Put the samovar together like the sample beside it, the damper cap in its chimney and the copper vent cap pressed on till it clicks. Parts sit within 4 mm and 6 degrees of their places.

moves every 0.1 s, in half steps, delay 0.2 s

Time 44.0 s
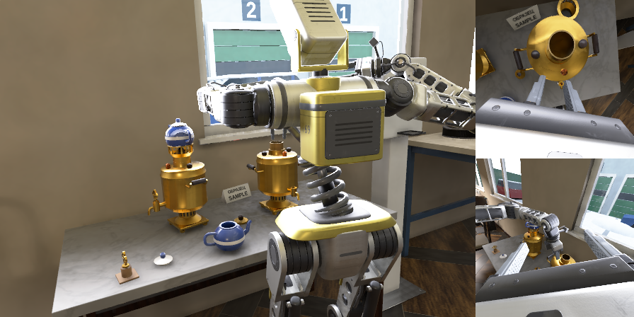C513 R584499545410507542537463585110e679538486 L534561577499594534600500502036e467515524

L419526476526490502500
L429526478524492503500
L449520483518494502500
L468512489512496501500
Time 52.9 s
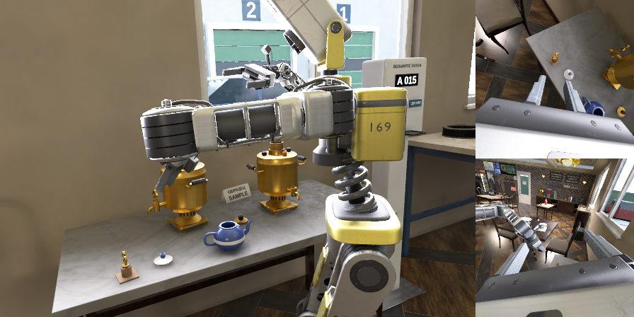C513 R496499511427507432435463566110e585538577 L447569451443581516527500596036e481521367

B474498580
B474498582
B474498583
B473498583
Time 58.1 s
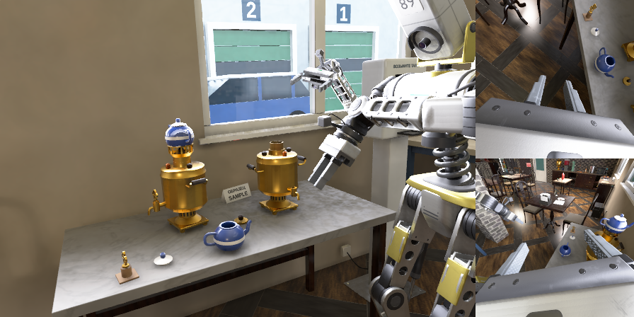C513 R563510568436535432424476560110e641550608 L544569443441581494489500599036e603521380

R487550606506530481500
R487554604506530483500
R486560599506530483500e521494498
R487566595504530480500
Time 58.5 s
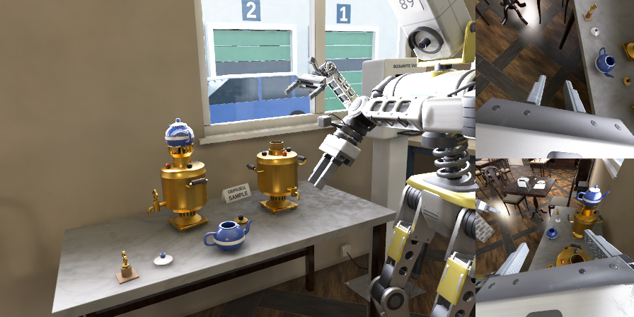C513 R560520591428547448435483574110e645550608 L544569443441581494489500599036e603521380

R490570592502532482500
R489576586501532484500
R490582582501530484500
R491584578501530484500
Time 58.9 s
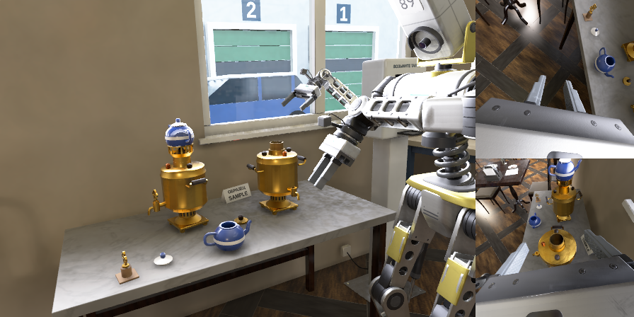C513 R557535612425557466452489587110e649550607 L544569443441581494489500599036e603521380

R490588572501530484500
R492592566500530484500
R493596562499530485500
R493598558499530487500
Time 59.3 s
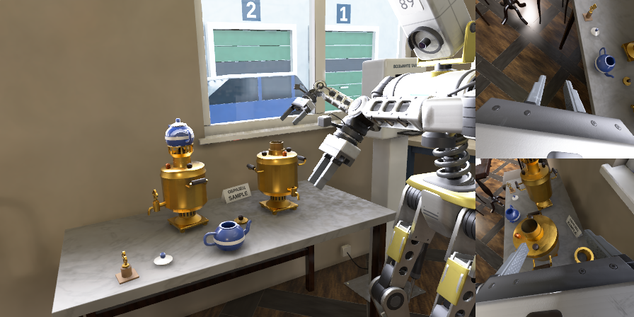C513 R555554628427567483471493595110e651551606 L544569443441581494489500599036e603521380

R495598552499528487500
R494600548497528487500
R494602544496526489500
R495604540496526489500
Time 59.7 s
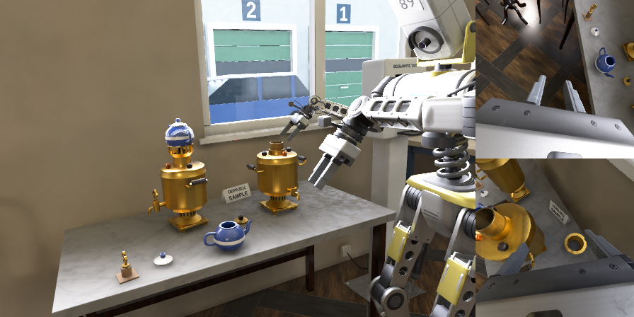C513 R553575640433574497491496600110e650552605 L544569443441581494489500599036e603521380

R496604536496526491500
R495602532498524491500
R496596528498522491500
R497582524497518493500
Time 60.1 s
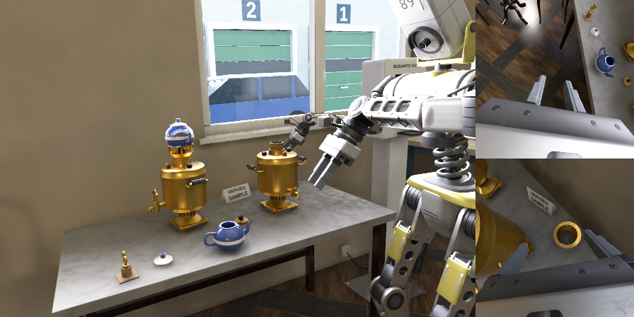C513 R552598648439579507511499599110e645555605 L544569443441581494489500599036e603521380

R499558516499514496500
R498534508499508496500
R500516502498504498500
R500508502500502500500
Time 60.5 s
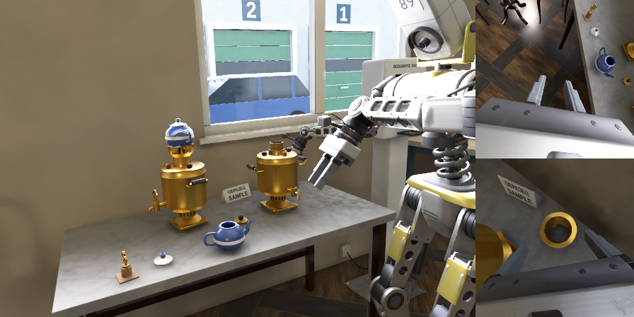C513 R551614653444582513523500597110e639558604 L544569443441581494489500599036e603521380

hold
R500502500
hold
hold
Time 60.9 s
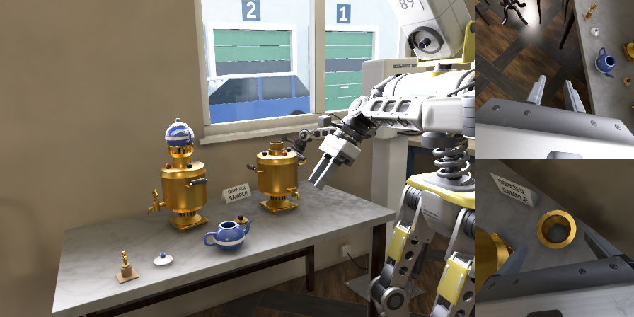C513 R551616653445582514524500597110e639558604 L544569443441581494489500599036e603521380

R489518506
R477538511
R469548512
R469548510
R469544510
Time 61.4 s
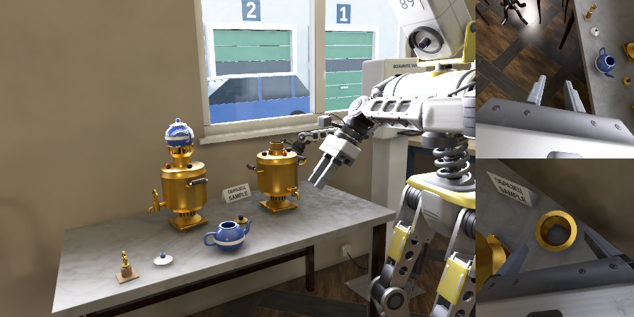C513 R548621655445582513524500597110e631560603 L544569443441581494489500599036e603521380

R474540509
R480530506
R489518504
R494508501
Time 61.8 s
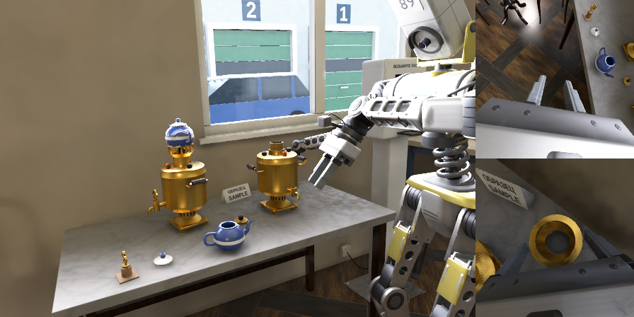C513 R542631656445582513524500597110e619562600 L544569443441581494489500599036e603521380

R498502500
hold
R500498502500500500460
R500500500500500500460
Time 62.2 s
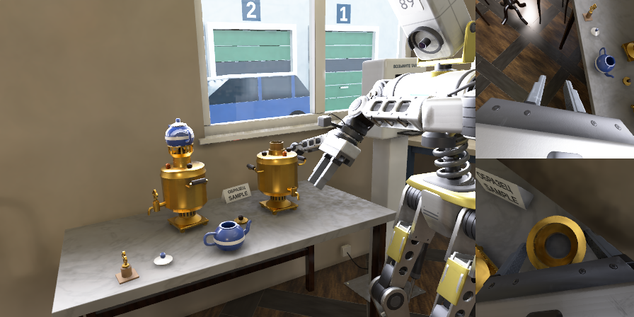C513 R541632656445582514524500597110e617562599 L544569443441581494489500599036e603521380

R500500500500500500490
R500500500500500500490
R500496500500500500490
R500482500
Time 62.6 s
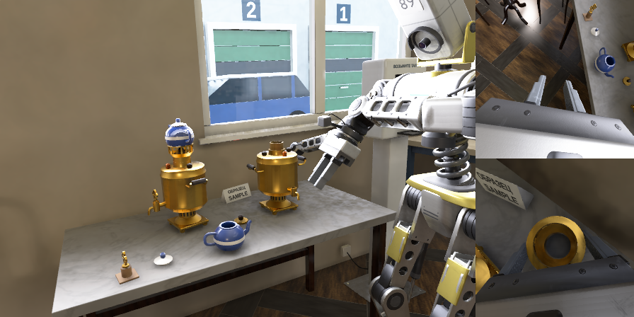C513 R541632657445582514524500597102e616561599 L544569443441581494489500599036e603521380

R500464502
R500454500
R500456498
R500466500
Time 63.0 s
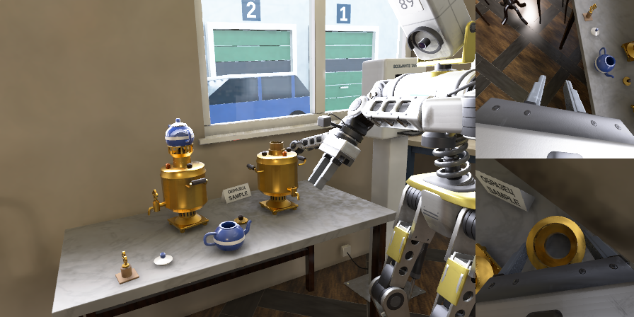C513 R541627657445582514524500597102e621560602 L544569443441581494489500599036e603521380

R500478500
hold
hold
hold
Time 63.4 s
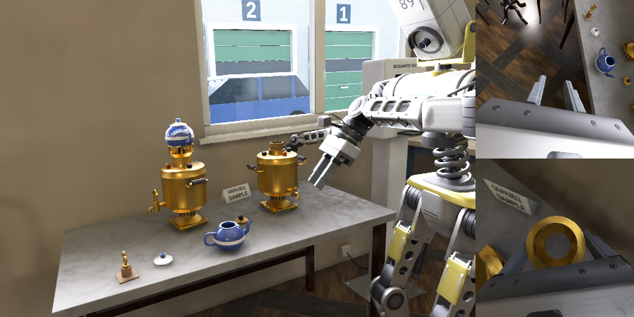C513 R541621656445582514524500597102e624558603 L544569443441581494489500599036e603521380

R482480496500502500500
R461458489500504500500
R445432482500506500500e480480508
R442420475500508500500
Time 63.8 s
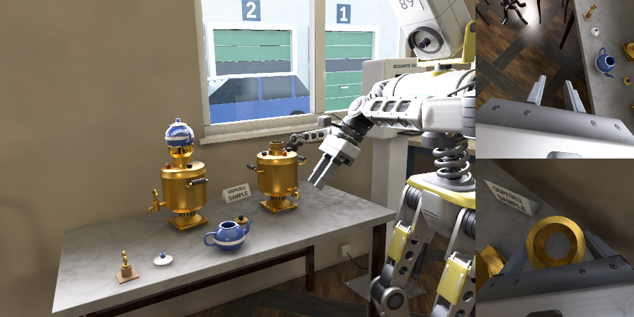C513 R538618656445582514525500597102e622556604 L544569444441581494489500599036e603521380

R445408471500510500500
R456408468500510500500
R465404464500508502500
R474402461498508500500e497470512
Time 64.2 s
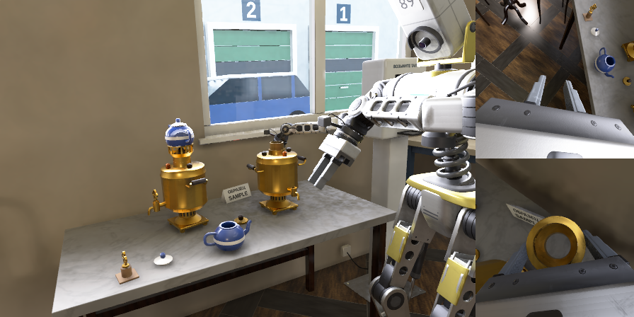C513 R526601650446582518531500595102e619549607 L544569443441581494489500599036e603521380

R483400457498508500500
R492400453500508500500
R503404449500508500500
R510406445500506500500
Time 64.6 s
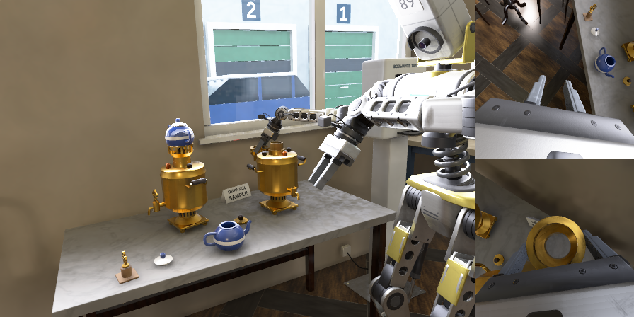C513 R521579641447582521537500593102e619543610 L544569443441581494489500599036e603521380

R517412440500506500500
R523418433500506500500
R530426427498506500500
R536438420498506500500
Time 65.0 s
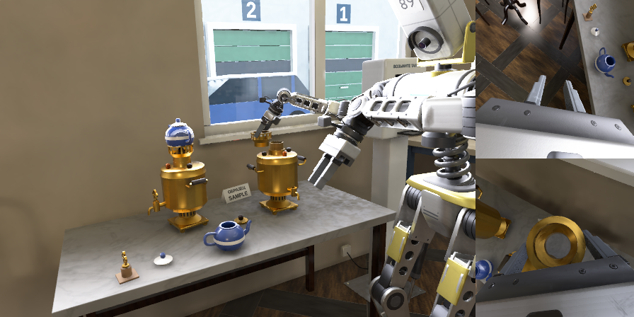C513 R524560629448582524542500591102e620539611 L544569443441581494489500599036e603521380

R540458413500506500500
R541478409500506500500
R532500421498504500500
R522516439
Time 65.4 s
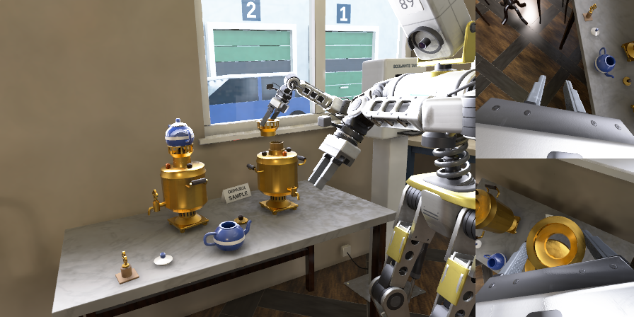C513 R532548611449582527546500589102e621540611 L544569443441581494489500599036e603521380

R511518461
R505512479
R503506488
R501504494
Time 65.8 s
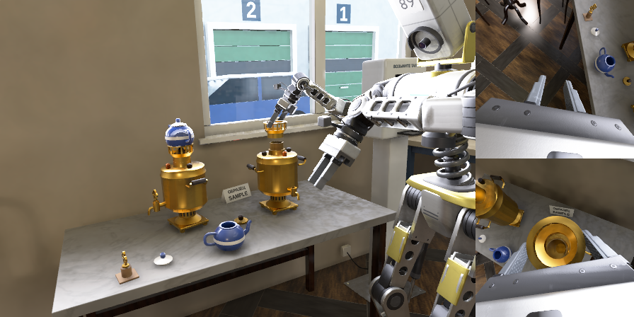C513 R537550600450582527548500588102e621541611 L544569443441581494489500599036e603521380

R500502498500502500500
hold
hold
hold
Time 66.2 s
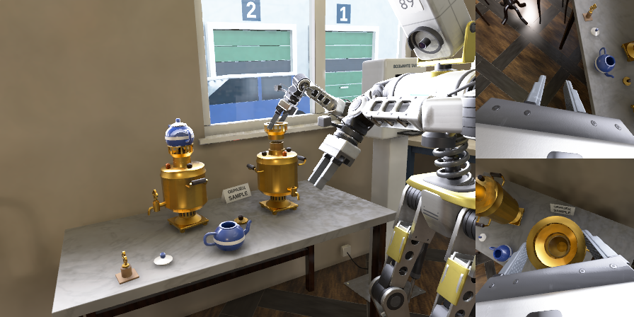C513 R537551599450582527548500588102e621541611 L544569443441581494489500599036e603521380

hold
R500510498500498500500
R502518498
R502520498
R500516500
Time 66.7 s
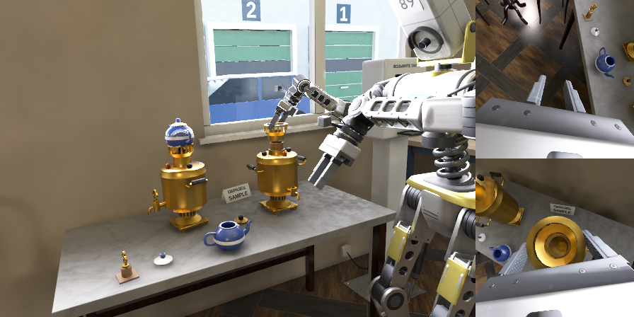C513 R537553599450582527547500588102e622543610 L544569443441581494489500599036e603521380

R500516500
R500512500
hold
hold
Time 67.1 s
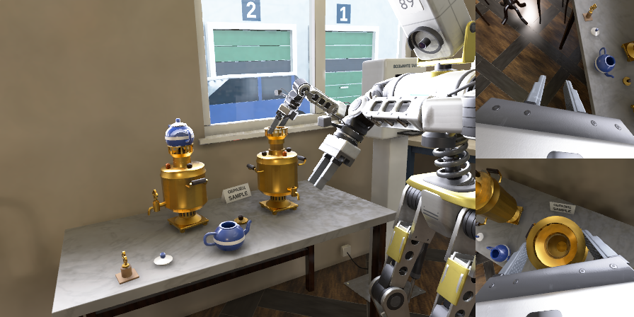C513 R537556599450582527547500588102e623545610 L544569443441581494489500599036e603521380

R500500500
hold
R500502500
R500514498
R500528498
R500528500
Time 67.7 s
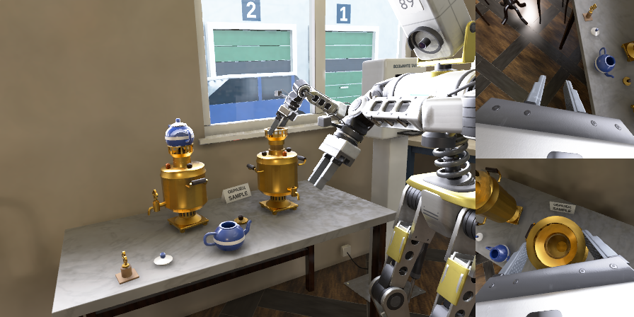C513 R537558598450582527548500588102e623545610 L544569443441581494489500599036e603521380

R502520500
R502510500
R500504500
hold
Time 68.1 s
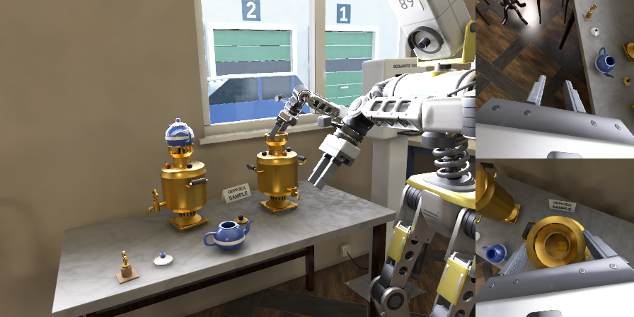C513 R537562598450582527548500588102e625548609 L544569443441581494489500599036e603521380

hold
R500502500500500500510
hold
hold
hold
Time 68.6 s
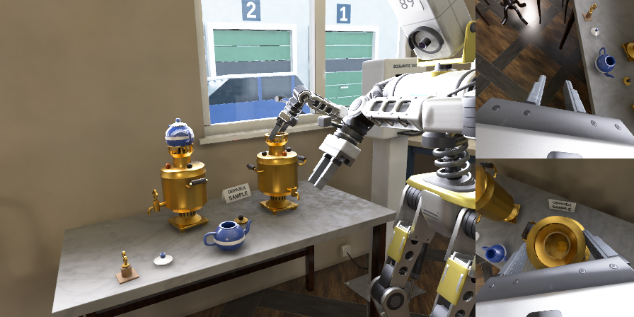C513 R537562598450582527548500588110e625548609 L544569443441581494489500599036e603521380

R505484497
R516460491
R526440485
R531434482
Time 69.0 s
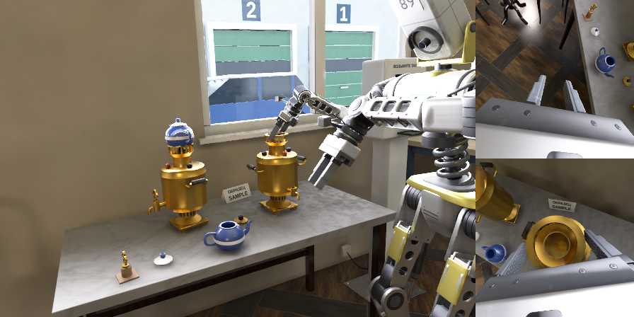C513 R538560598450582527548500588110e625547609 L544569443441581494489500599036e603521380

R526442485
R519462490e494476507
R510480494e502476509
R505488497e503482507
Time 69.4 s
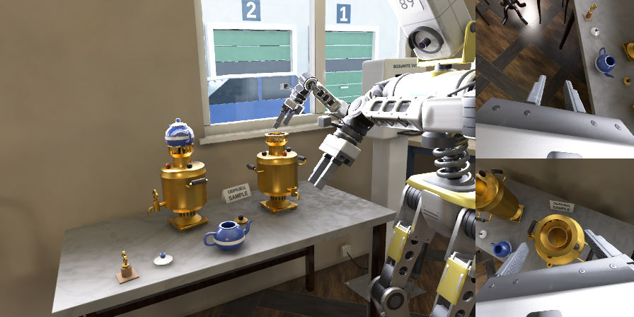C513 R544547595450582527547500588110e623543610 L544569443441581494489500599036e603521380

Re500492502
hold
hold
hold
